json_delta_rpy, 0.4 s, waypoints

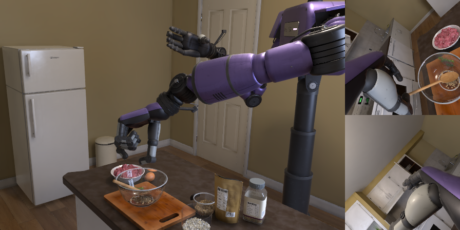R 650 -34 689, 9 98 15, 96 -13 24, 168, tips 26 -19 216, 37 182 218, 7 183 219, -22 184 213, -49 181 180. L 822 625 236, 19 29 -94, -93 37 -7, 28, tips 28 -44 198, 29 -120 199, 11 -76 130, -17 -71 115, -37 -68 104. Camera 583 1731 702, 8 -97 -25, -100 -9 2

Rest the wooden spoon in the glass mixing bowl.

{"right": {"position": {"x": -0.2, "y": -0.4, "z": -0.1}, "rotation": {"roll": -0.1, "pitch": 0.0, "yaw": -0.1}, "thumb": {"thumb_x": -0.1, "thumb_y": 0.0, "thumb_z": 0.0}}, "left": {"position": {"x": -20.0, "y": -6.4, "z": 51.4}, "rotation": {"roll": -0.1, "pitch": 1.1, "yaw": 0.0}, "thumb": {"thumb_x": 0.1, "thumb_y": -0.1, "thumb_z": 0.0}, "index": {"index_x": -0.1, "index_y": 0.0, "index_z": 0.0}, "middle": {"middle_x": -0.8, "middle_y": -0.3, "middle_z": -0.2}, "ring": {"ring_x": -0.3, "ring_y": -0.4, "ring_z": 0.3}, "little": {"little_x": -0.3, "little_y": 0.7, "little_z": -0.3}}}
